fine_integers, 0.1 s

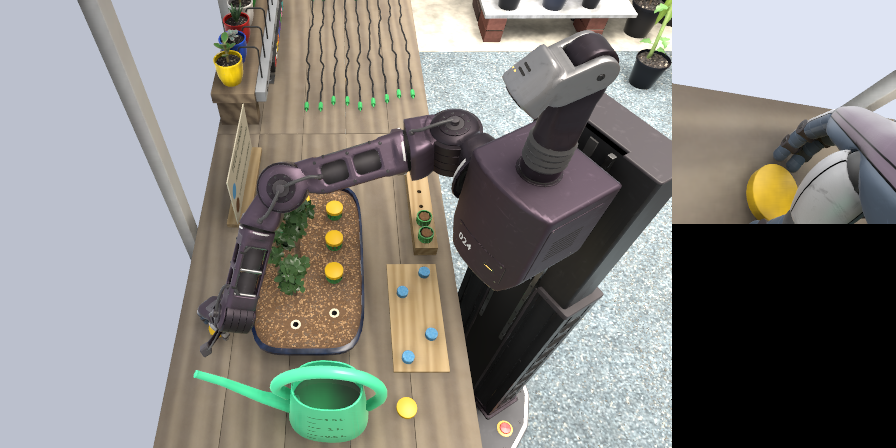R 562 -265 15, 0 0 -100, 26 -96 0, 49, tips 13 9 105, 20 70 106, 5 70 105, -9 34 55, -18 33 50. Base. Camera 571 295 1060, -29 -52 -80, -87 50 -1
56183,-26537,1550,31129,4167,70,4859,1291,871,10473,2039,6993,10570,515,6988,10550,-856,3374,5523,-1811,3296,5025,0,0,0

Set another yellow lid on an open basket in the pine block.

56200,-26517,1531,31130,4169,72,4396,1291,1271,10473,2039,6593,10570,515,6488,10550,-859,3372,5525,-1787,3306,5028,-28,-6,-2
